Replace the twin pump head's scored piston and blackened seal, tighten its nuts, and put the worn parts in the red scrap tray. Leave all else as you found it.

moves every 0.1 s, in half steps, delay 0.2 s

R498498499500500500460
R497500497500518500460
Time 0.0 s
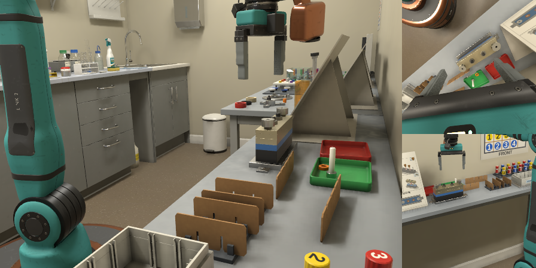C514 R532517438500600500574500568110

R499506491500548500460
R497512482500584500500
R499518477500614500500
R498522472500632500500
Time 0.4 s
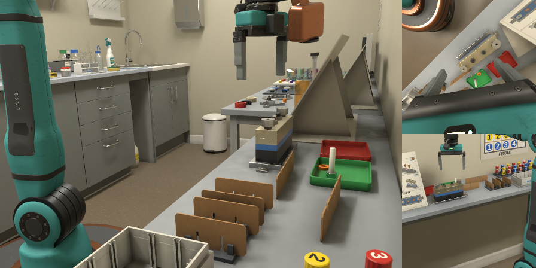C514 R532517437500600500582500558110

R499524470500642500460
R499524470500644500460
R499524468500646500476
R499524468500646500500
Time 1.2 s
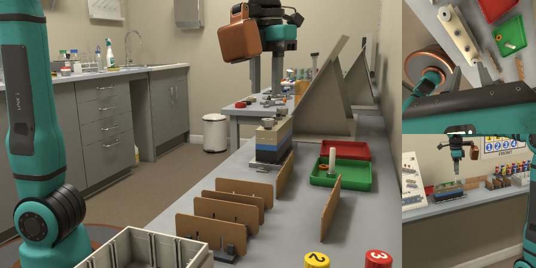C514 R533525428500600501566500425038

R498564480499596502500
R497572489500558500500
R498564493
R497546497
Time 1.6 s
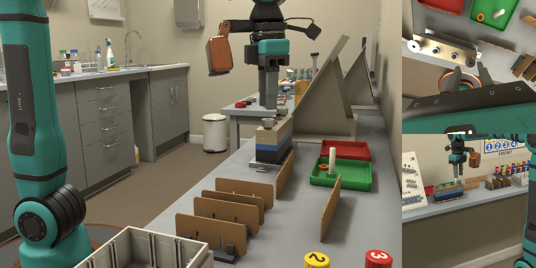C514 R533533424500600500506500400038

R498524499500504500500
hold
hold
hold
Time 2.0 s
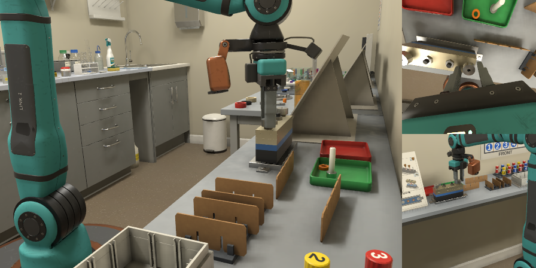C514 R533540423500600500498500400038

hold
hold
R496496501
R494494500
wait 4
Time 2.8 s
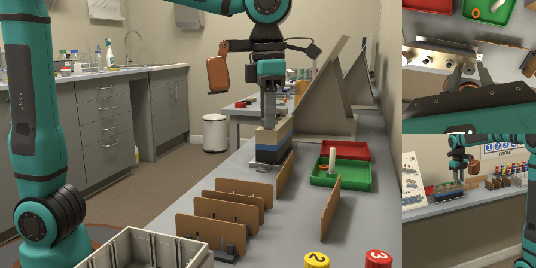C514 R533540424500600500498500400038

R500496500
R500496500500500500462
hold
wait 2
R498498499500492500500
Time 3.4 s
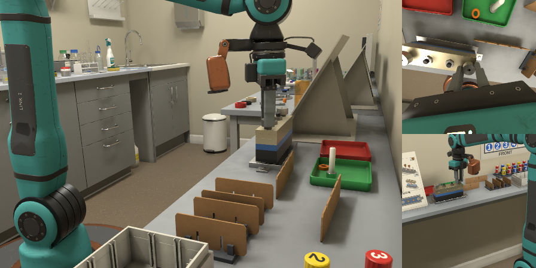C514 R533540423500600500498500400026

R498498499501454498500
R498498499501408498500
R498498499501370498500
R498498499501352498500
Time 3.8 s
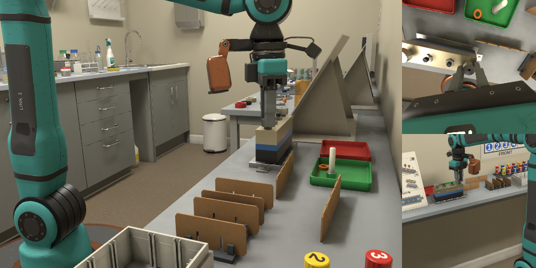C514 R533540423500600500508500400026

R498498499501346498500
R497498501500344500500
R497498501498344499500
R497498501499344497500
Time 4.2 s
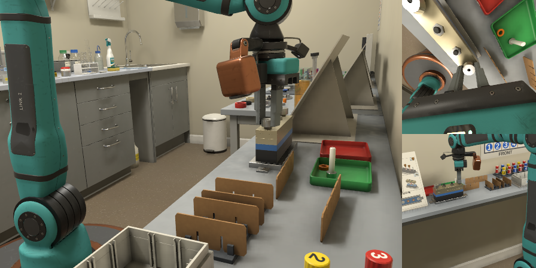C514 R533540423500600500575500434026

R497498501501344498500
R497498501501344498500
R497498501501342498500
R497498501501342498500
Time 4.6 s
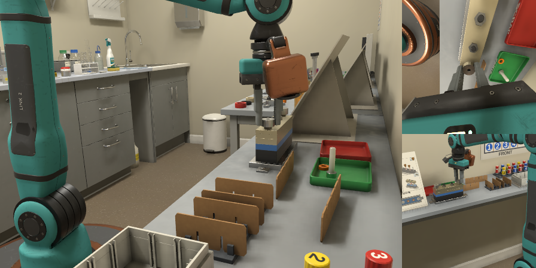C514 R533540423500600500599500510026

R497498501501342498500
R497498501501344498500
R497498501501344498500
R497498501501344498500
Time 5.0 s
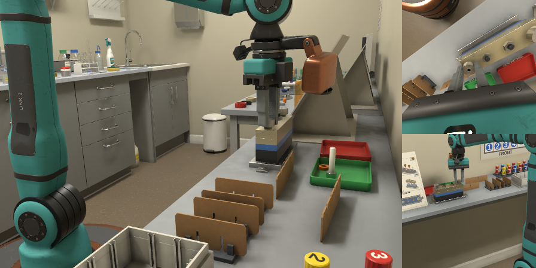C514 R533540423500600500559500581026

R497498501500344500500
R497498501500344500500
R498498499500344500500
R498498499500344500500
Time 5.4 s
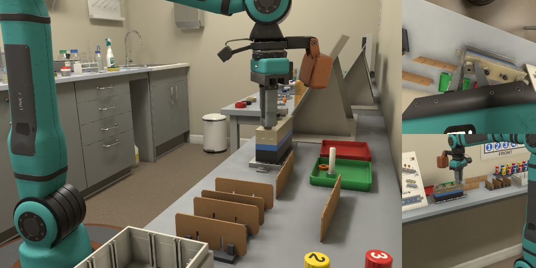C514 R533540423500600500480500598026

R498498499500342500500
R498498499500342500500
R498498499500342500500
R498498499500352500500
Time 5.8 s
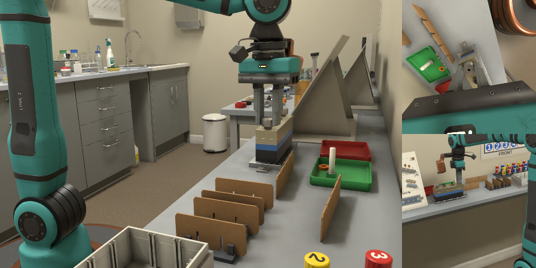C514 R533540424500600500414500551026

R498498499500390500500
hold
R498498499500472500500
hold
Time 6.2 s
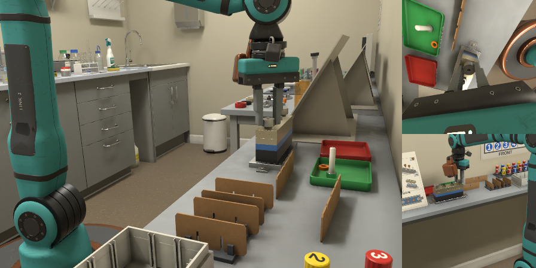C514 R533540424500600500402500480026

hold
hold
R498498499500548500510
R498498499500594500507
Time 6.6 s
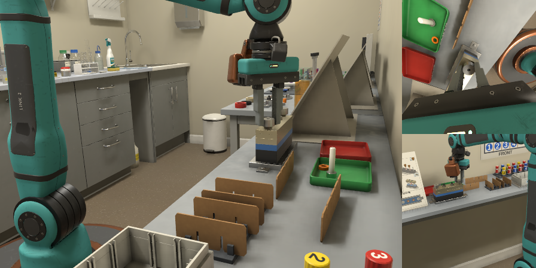C514 R533540424500600500404500473026

R498498499500634500500
R497496501500650500500
R497496501500654500500
R497496501500656500500
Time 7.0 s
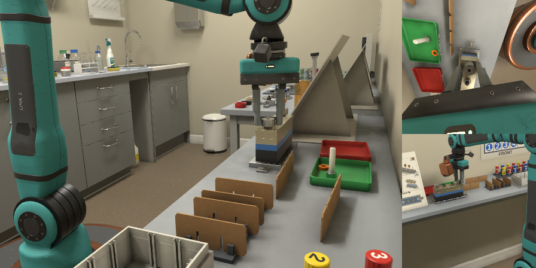C514 R533540423500600500402500518033

R498498499500656500500
R496498499500658500500
R496498501500658500500
R496498501500656500500
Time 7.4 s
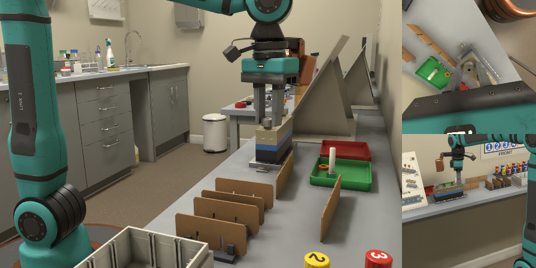C514 R533540423500600500447500585033

R497498501500656500500
R498498499498656499500
R498496499498656499500
R497496501498656499500
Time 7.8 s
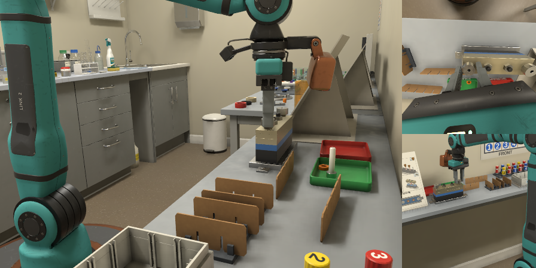C514 R533540424500600501527500596033

R497496501500656500500
R497498501500658500500
R498498499500658500500
R498498499500656500500
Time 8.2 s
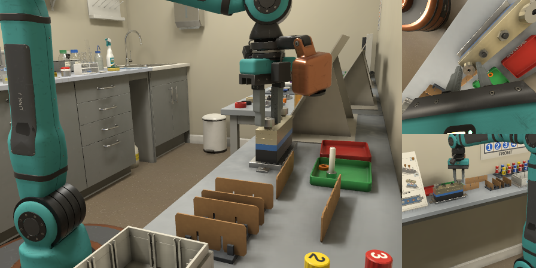C514 R533539424500600500590500545033

R498498499500656500500
R497498501500656500500
R497498501500656500500
R497496501500656500500
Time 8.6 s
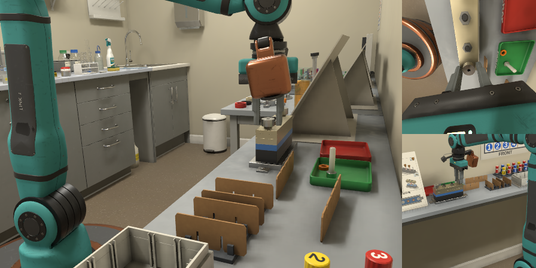C514 R533540423500600500593500463033

R498496499500656500500
R498496499500642500488
R498498499502564501500
R497498501502474501500
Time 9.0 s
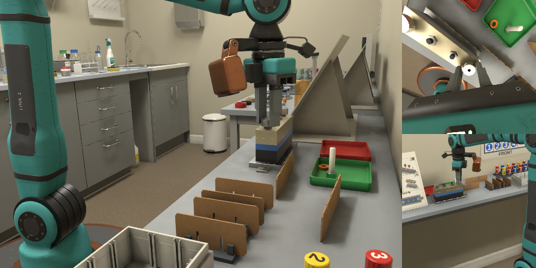C514 R533540424501600500536500407033

R497498501500398500500
R497498501500362500494
R497498501500348500500
R497498501500344500500
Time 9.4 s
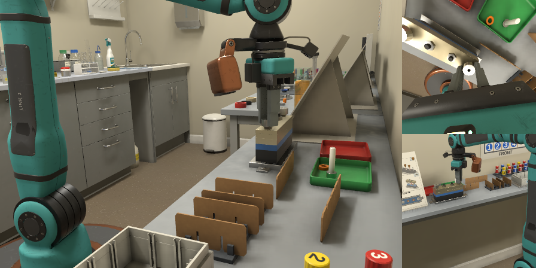C514 R533540424500600500542500409026

R498498499500344500500
R498498499500344500500
R498498499500344500500
R498498499500344500500
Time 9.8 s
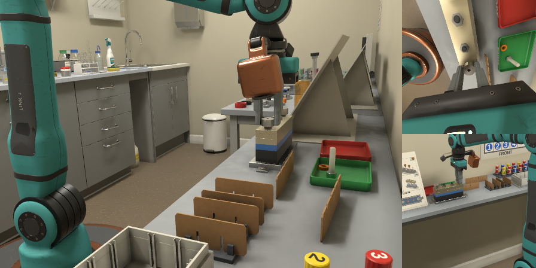C514 R533539424500600500595500470026

R498498499500342500500
R498498499501342498500
R498498499501342498500
R498498499501344498500
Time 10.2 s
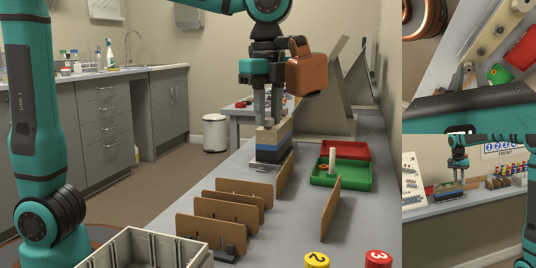C514 R533539424500600500587500550026

R497498501501344498500
R497498501501344498500
R497498501501344498500
R497498501501344498500
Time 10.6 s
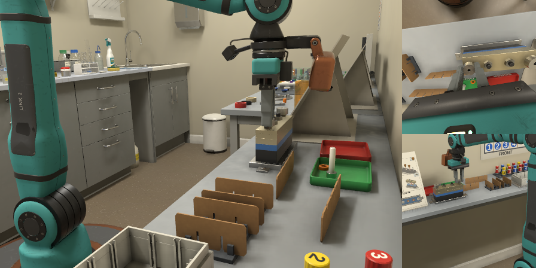C514 R533539423500600500521500598026

R497498501500344500500
R497498501500344500500
R497498501500342500500
R497498501500342500500
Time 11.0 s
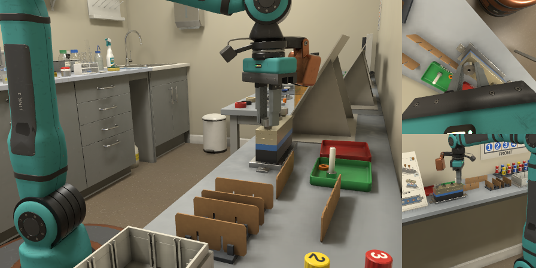C514 R533539423500600500442500581026

R497498501500342500500
R497498501500352500500
R497498501500390500500
R497498501500436500500
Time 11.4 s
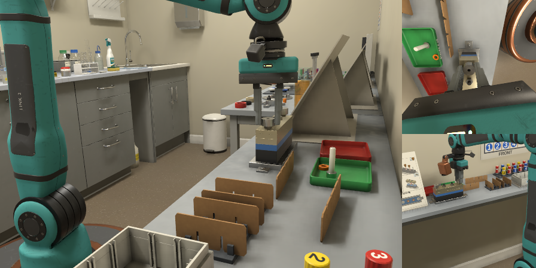C514 R533539423500600500401500511026

R497498501500472500500
hold
hold
hold
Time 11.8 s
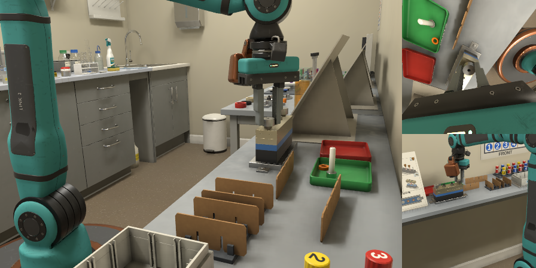C514 R533539423500600500404500474026

R497498501500548500510
R497498501500594500507
R497498501500634500500
R498498499500650500500
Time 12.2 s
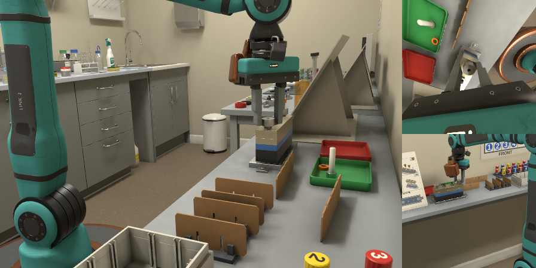C514 R533539424500600500402500482035

R498496499500654500500
R498496499500656500500
R498496499500656500500
R496498501501656498500
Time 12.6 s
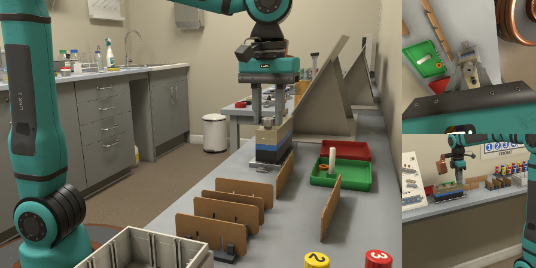C514 R533539424500600500417500556033

R496498501501656498500
R496498501500658500500
R498498499500658500500
R498498499500658500500
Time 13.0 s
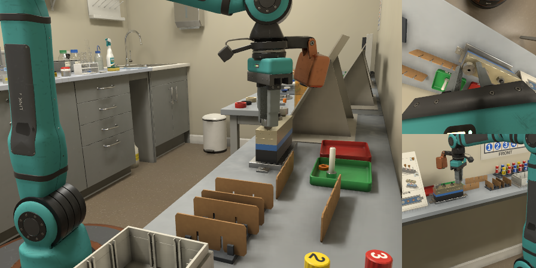C514 R533539424500600501486500599033

R498498499498656499500
R497496501498656499500
R497496501500656500500
R497496501500656500500
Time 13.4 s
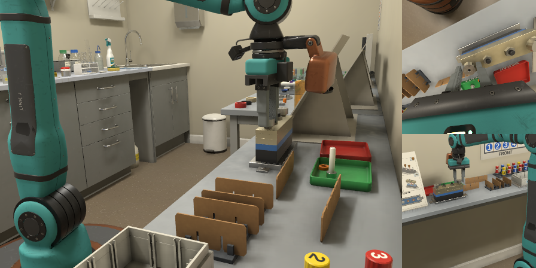C514 R533539423500600500564500577033

R498498499500656500500
R498498499500656500500
R498498499500656500500
R497498501500656500500
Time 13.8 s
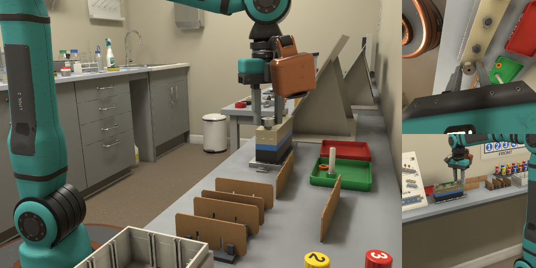C514 R533539423501600500600499504033

R497496501502656501500
R497496501502658501500
R498496499502658501500
R498498499500642500487
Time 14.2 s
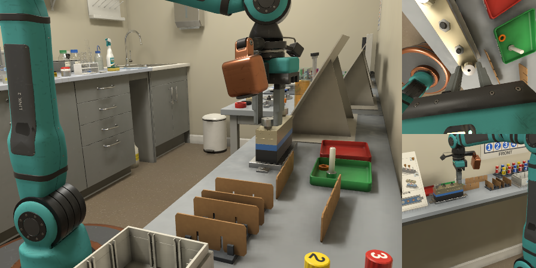C514 R533539424501600500570500429033

R498498499500564500500
R498498499500472500500
R498498499500398500500
R498498499500360500500
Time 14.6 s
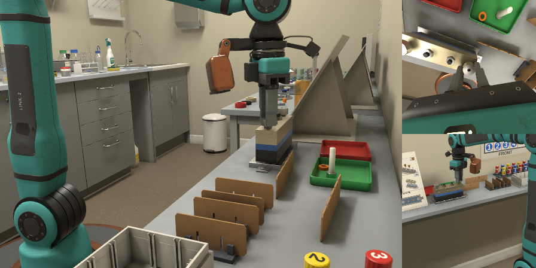C514 R533539423501600500515500401026

R498498499500348500500
R498498499500344500500
R498498499500344500500
R498498499498344499500
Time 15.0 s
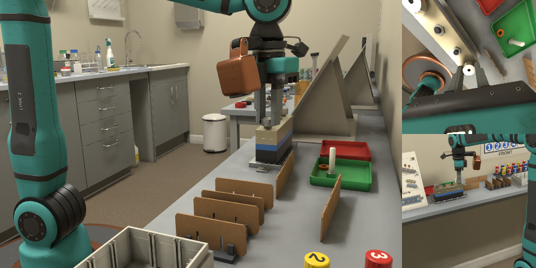C514 R533539423500600500575500434026

R498498499498344499500
R498498499498344499500
R498498499500344500500
R498498499501344498500
